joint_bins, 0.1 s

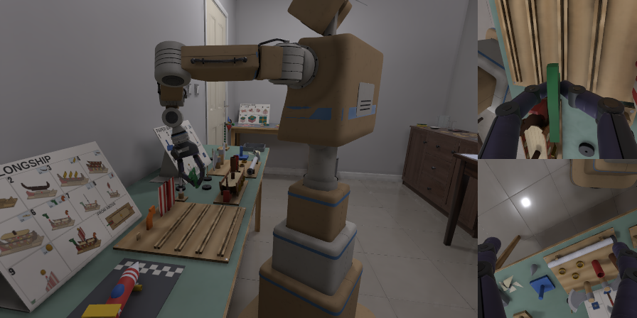R joints 145 52 -131 127 -75 27 67, 307 -351 314, 0 0 -100, 0 100 0, 126, tips 0 -74 146, 0 74 147. L joints 92 48 -115 93 -72 17 -17, 318 345 117, -28 -15 -95, 82 47 -32, 1, tips 0 8 145, 0 -9 146. Torso joints 533. Base. Camera -333 921 423, 60 -76 -25, -78 -63 2

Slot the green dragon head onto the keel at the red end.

128 128 128 128 128 128 128 255 128 128 128 128 128 128 125 116 133 123 127 135 135 0 128 128 128 128 128 128 128 128 128 128
